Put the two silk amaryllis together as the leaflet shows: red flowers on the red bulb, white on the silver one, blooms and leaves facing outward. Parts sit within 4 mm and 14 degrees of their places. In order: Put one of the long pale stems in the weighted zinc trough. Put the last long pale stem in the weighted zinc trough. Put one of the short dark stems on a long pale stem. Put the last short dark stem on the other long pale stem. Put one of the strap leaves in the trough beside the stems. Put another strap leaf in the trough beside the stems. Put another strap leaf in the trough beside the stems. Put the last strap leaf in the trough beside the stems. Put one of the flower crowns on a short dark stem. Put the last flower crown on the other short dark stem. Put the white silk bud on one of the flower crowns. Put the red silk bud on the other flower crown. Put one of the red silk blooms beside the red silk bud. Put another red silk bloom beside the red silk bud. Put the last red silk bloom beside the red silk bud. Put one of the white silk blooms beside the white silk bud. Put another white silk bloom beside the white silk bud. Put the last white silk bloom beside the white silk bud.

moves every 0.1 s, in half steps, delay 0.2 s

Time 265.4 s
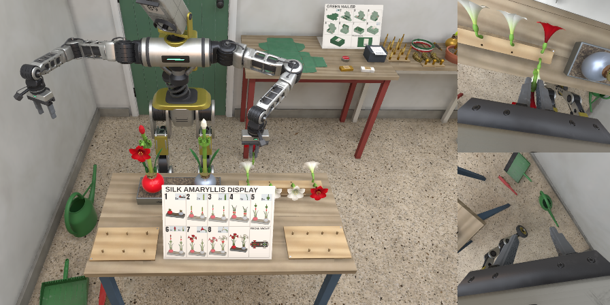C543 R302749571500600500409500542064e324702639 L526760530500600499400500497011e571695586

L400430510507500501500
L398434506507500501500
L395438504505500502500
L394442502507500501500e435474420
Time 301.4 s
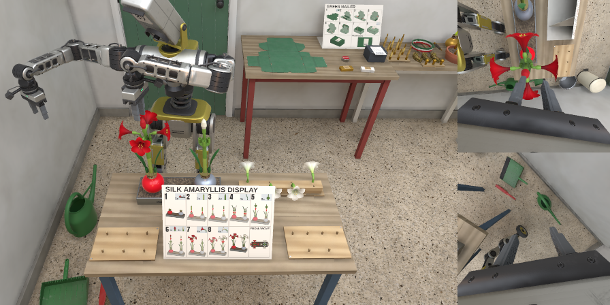C543 R295749571500600500417500555064e327702635 L431701505498600493458493410031e500663512

L595564449495562496500
L587576451495558496500e589554508
L580584455495554496500e581550514
L578590459495550496500
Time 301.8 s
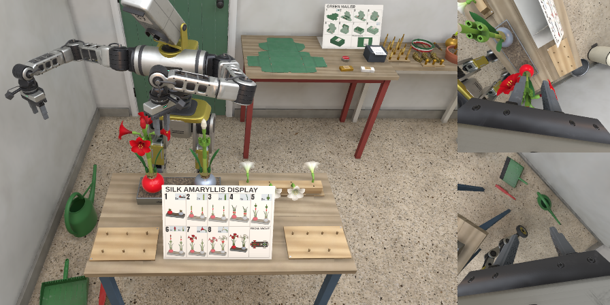C543 R295749571500600500417500555064e327702635 L451715495496600491423491437031e521674512

L575594463499546494500
L571596467501542493500
L565592473502532492500
L556582481502524492500
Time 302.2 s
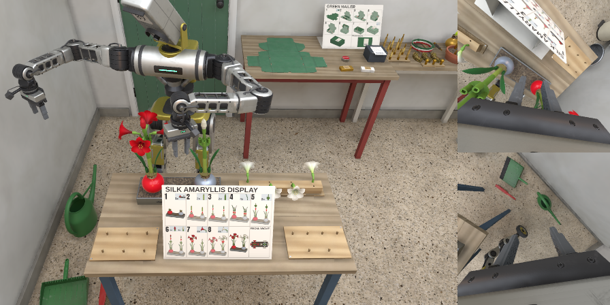C543 R295749571500600500417500555064e327702635 L465733488497600491408494462031e535686517

L541562487502512495500
L526544493503504496500
L511522496
hold
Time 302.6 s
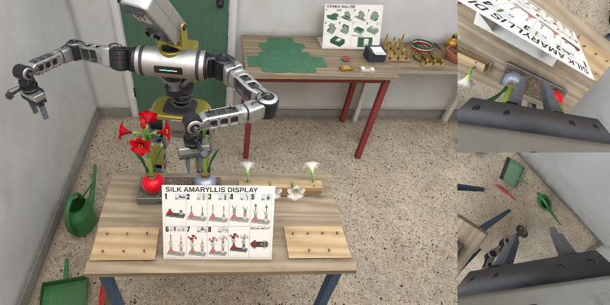C543 R295749571500600500417500555064e327702635 L475747485500600494404498472031e540692519

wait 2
B499500504
B499500515
B500500530
R501500497 L503500501 B501500545
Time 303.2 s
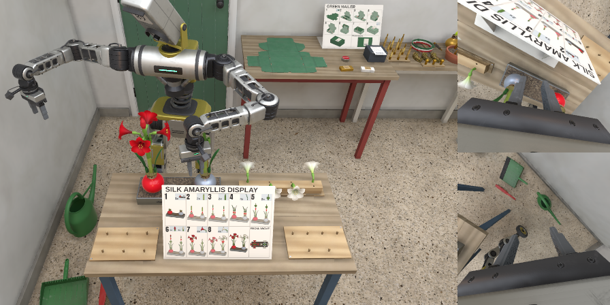C543 R295749568500600500416500554064e327702633 L477748485501600494404499470031e541692521

B500500558
R501500497 L503500501 B500500567
B500500571
B500500571
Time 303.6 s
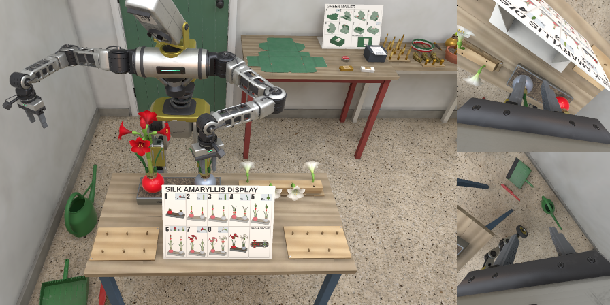C543 R301749548500600500409500542064e323702613 L492748490502600494409499458031e553692538

B500500567
B500500560
B500500549
B500500535
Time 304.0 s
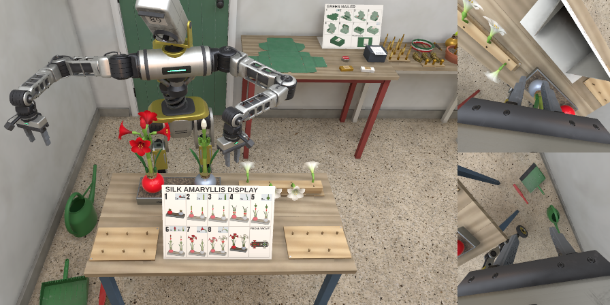C543 R317749517500600500402500521064e323702588 L516748504503600494421499439031e563692560

B500500519
R499500503 L497500499
R497500504
L499500498
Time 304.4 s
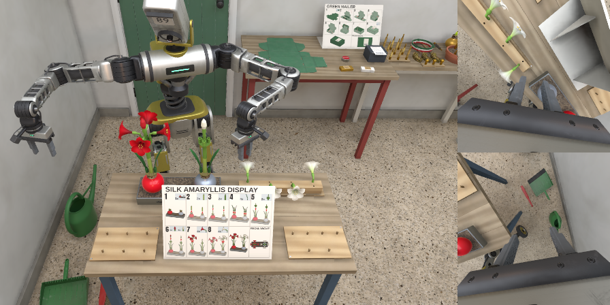C543 R323749508500600500401500514064e324702580 L523748509503600495426499433031e566692569

hold
hold
hold
L501512506500510500500
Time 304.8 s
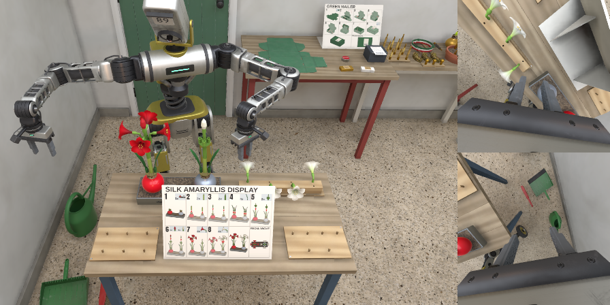C543 R323749509500600500401500514064e324702581 L522748509503600495425499433031e566692568

L506528515500522500500
L512554530500534500500
L517576543500542500500
L518596552500548500500
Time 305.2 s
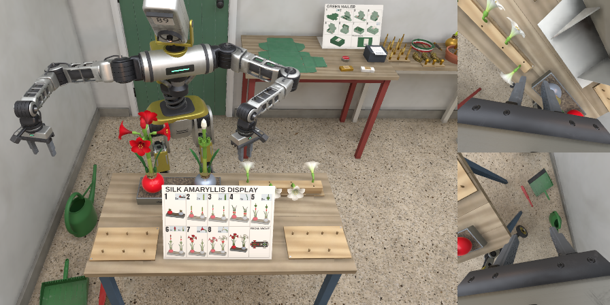C543 R323749509500600500401500514064e324702581 L524756513502600494414499448031e567695571

L519604556500550500500
L519600554499548498500
L516590546499544498500
L511568533500534500500
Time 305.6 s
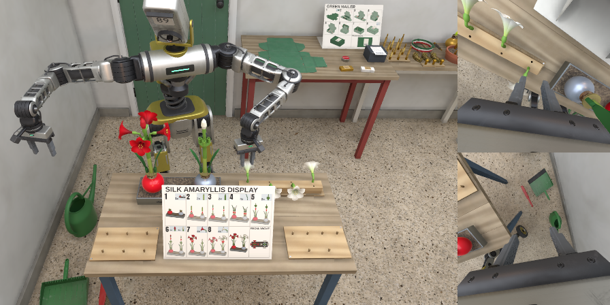C543 R323749509500600500401500514064e324702581 L528775523501600494403499477031e571702581

L508546518500524500500e502504508
L504524507500514500500
hold
hold
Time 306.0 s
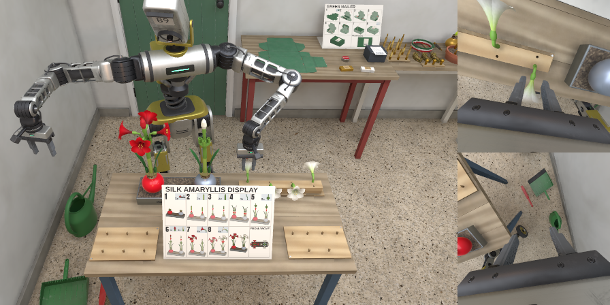C543 R323749509500600500401500514064e324702581 L529786528500600494400500497031e571704584

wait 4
L499498498
hold
hold
hold
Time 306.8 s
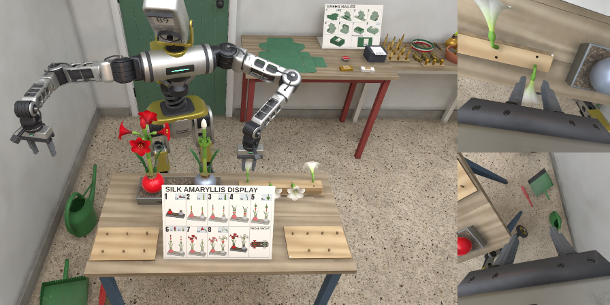C543 R323749509500600500401500514064e324702581 L529785528500600494400500497031e571704584

L500514500
L500526500
L500536500
L501536497
L501532497
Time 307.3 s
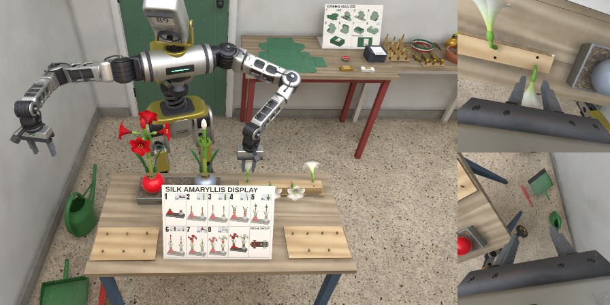C543 R323749509500600500401500514064e324702581 L529790528500600494400499497031e571707583

L499526498
L500520500
L502514499
hold
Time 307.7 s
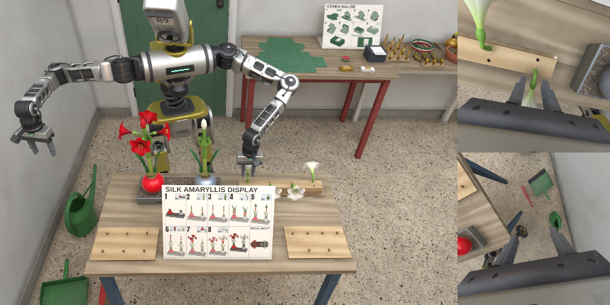C543 R323749509500600500401500514064e324702581 L529796527500600494400500497031e569709582

hold
L498500501500500500468
hold
hold
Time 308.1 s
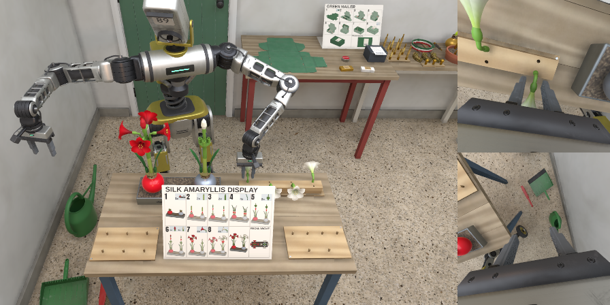C543 R323749509500600500401500514064e324702581 L529797527500600494400500497029e569710581

hold
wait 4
L498500501500500500500
hold
hold
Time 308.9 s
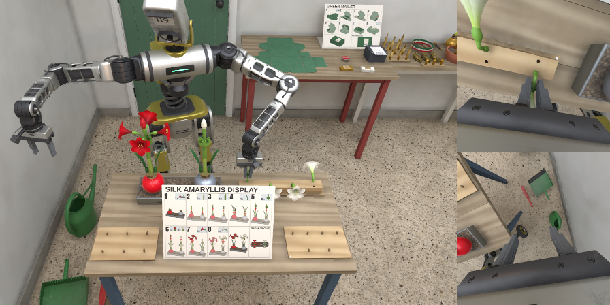C543 R323749509500600500401500514064e324702581 L529797527500600494400500497011e569710581

L499488503
L499474503
L498460505
L495452503
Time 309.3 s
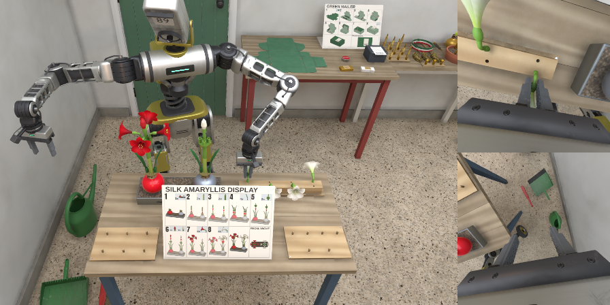C543 R323749509500600500401500514064e324702581 L529794527500600494400500497011e570709582

L483440503502500499500
L470426503
L455410505503500501500
L444400506503500501500
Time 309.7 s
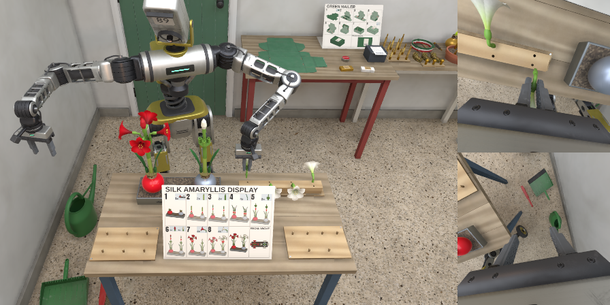C543 R323749509500600500401500514064e324702581 L525782528500600494400500497011e571704583

L438398507
L437398506504500500500
L435398506e481454449
L435398506e474450446
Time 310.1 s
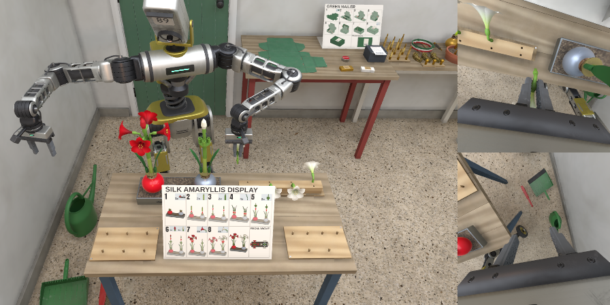C543 R323749509500600500401500514064e324702581 L511757530500600496400500497011e569698576

L433398507503500501500
L432400506
L432400506504500500500
L432402506
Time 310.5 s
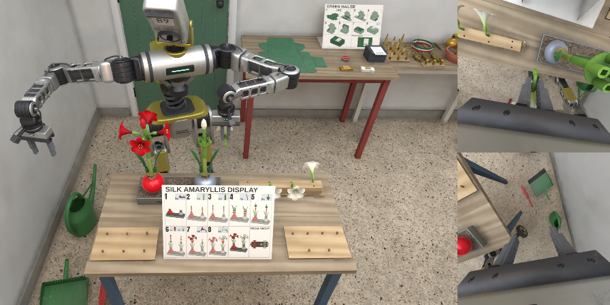C543 R323749509500600500401500514064e324702581 L497735531500600497400500497011e563687564

L437410506503500501500
L446424505503500501500
L457446505503500501500
L470466503503500501500
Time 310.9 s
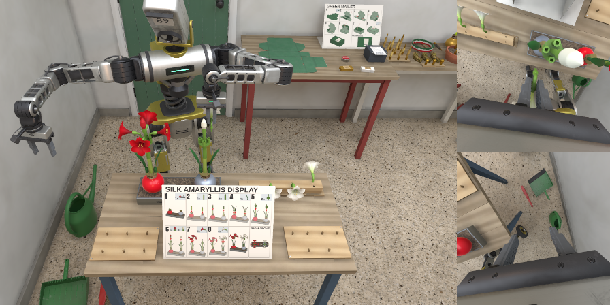C543 R323749509500600500401500514064e324702581 L484717532500600500400500497011e553676554

L484484500
hold
hold
hold
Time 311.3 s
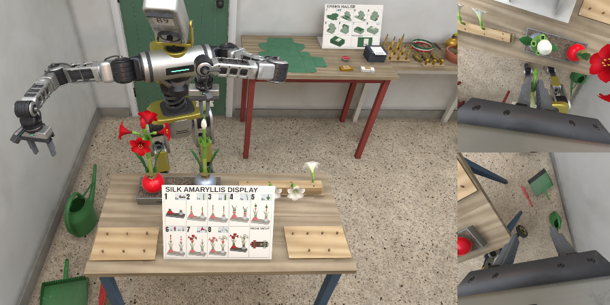C543 R323749509500600500401500514064e324702581 L481714533500600501400500497011e549674551

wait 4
L502504487e500496500
L502508474
L500512468
L499516466499500503500
